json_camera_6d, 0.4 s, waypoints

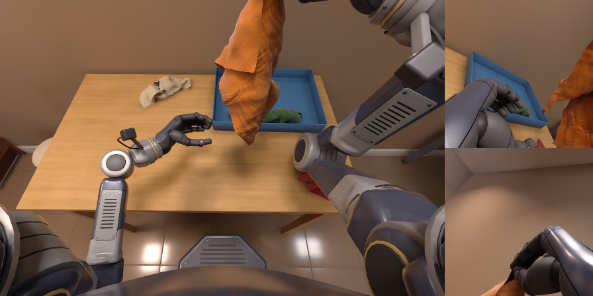R 58 -218 254, -72 -20 66, -39 -68 -63, 0, tips 13 49 120, 19 54 125, 4 54 125, -13 49 122, -27 51 109. L -42 -46 545, 99 8 15, 0 87 -50, 48, tips 15 -16 125, 21 -79 126, 4 -80 125, -12 -80 122, -28 -82 109. Base. Head 0 60. Camera 1522, 0 -50 -87
{"right": {"position": [0.058, -0.218, 0.254], "rotation": [-0.575, 0.709, -0.409, -0.389, -0.676, -0.625], "gripper": 0.000, "thumb": [0.013, 0.049, 0.120], "index": [0.019, 0.054, 0.125], "middle": [0.004, 0.054, 0.125], "ring": [-0.013, 0.049, 0.122], "little": [-0.027, 0.051, 0.109]}, "left": {"position": [-0.042, -0.046, 0.545], "rotation": [0.171, -0.494, -0.853, 0.001, 0.865, -0.501], "gripper": 0.048, "thumb": [0.015, -0.016, 0.125], "index": [0.021, -0.079, 0.126], "middle": [0.004, -0.080, 0.125], "ring": [-0.012, -0.080, 0.122], "little": [-0.028, -0.082, 0.109]}, "base": [0.000, 0.000, 0.000], "head": [0.000, 1.045]}

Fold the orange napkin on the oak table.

{"right": {"position": [0.058, -0.218, 0.254], "rotation": [-0.574, 0.709, -0.409, -0.389, -0.676, -0.626], "gripper": 0.000, "thumb": [0.018, 0.065, 0.112], "index": [0.019, 0.039, 0.119], "middle": [0.004, 0.049, 0.122], "ring": [-0.013, 0.049, 0.122], "little": [-0.027, 0.051, 0.109]}, "left": {"position": [-0.038, -0.043, 0.544], "rotation": [0.171, -0.498, -0.850, 0.027, 0.865, -0.501], "gripper": 0.050, "thumb": [0.015, -0.014, 0.125], "index": [0.021, -0.079, 0.126], "middle": [0.004, -0.079, 0.125], "ring": [-0.012, -0.080, 0.122], "little": [-0.028, -0.082, 0.109]}, "base": [0.000, 0.000, 0.000], "head": [-0.001, 1.045]}
